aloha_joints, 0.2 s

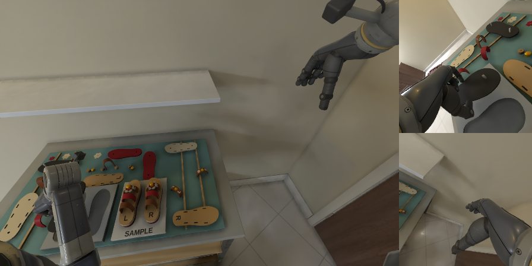R joints 47 99 -37 90 72 -115 34, 483 -256 481, 0 0 -100, 100 0 0, 96, tips 15 -12 123, 21 106 124, 4 106 125, -13 107 122, -28 104 102. L joints 57 15 -25 108 -27 -103 53, 326 495 94, 0 0 -100, 10 -99 0, 32, tips 15 -14 111, 15 -78 110, 6 -45 63, -10 -43 57, -22 -41 51. Torso joints 602. Base. Camera 116 4 669, 73 4 -68, 5 -100 0
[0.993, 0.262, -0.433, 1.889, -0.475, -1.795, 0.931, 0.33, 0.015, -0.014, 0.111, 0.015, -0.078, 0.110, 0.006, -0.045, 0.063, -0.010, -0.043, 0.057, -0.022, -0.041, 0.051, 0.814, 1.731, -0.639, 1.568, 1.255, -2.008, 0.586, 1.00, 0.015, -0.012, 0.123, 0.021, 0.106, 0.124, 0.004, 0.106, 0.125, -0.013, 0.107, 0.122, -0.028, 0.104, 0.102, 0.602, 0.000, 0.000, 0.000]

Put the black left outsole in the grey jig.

[1.019, 0.230, -0.406, 1.826, -0.493, -1.716, 0.978, 0.17, 0.015, -0.024, 0.109, 0.016, -0.070, 0.108, 0.006, -0.045, 0.063, -0.010, -0.043, 0.057, -0.022, -0.041, 0.052, 0.815, 1.730, -0.639, 1.568, 1.255, -2.008, 0.585, 1.00, 0.015, -0.012, 0.123, 0.021, 0.106, 0.124, 0.004, 0.106, 0.125, -0.013, 0.107, 0.122, -0.028, 0.104, 0.102, 0.602, 0.000, 0.000, 0.000]
